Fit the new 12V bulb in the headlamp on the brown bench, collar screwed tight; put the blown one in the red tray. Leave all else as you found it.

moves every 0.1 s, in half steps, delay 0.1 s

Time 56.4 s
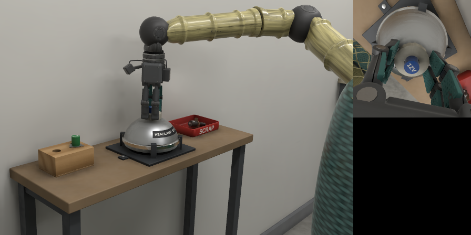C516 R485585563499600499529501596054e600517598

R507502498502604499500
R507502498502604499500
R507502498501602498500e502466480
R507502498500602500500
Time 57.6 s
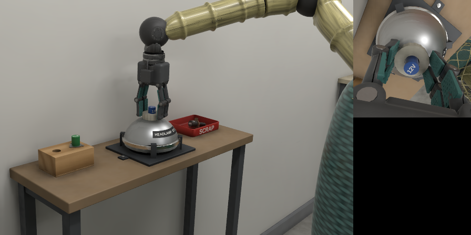C516 R485585563500600500588500453054e600498585

R504502499500524500500
R504502499502518501500
R504500499502514501500
hold
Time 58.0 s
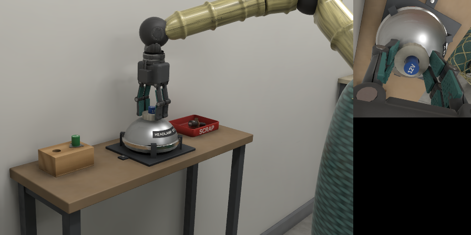C516 R485585563500600500581500441054e600497584

hold
R504500499500512500500
R504500499500522500500
R504500499500526500500
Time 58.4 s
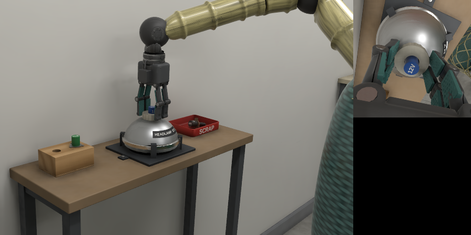C516 R485585563500600500577500436054e600496583

R504500499500526500500
R500500500500496500500
hold
hold
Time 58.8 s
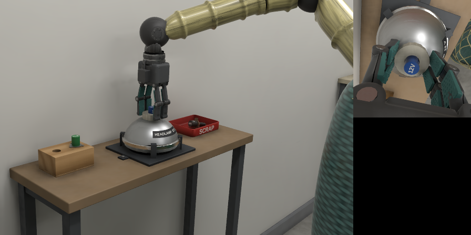C516 R485585563500600499574500433054e600495583

R502498501
hold
R502498501500496500515
hold
hold
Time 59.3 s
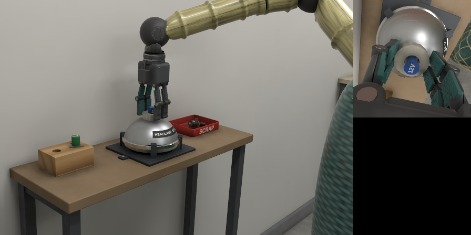C516 R485585563500600499575500434070e600495583

hold
R500494500500498500507
R500474500
R503452497503496503512
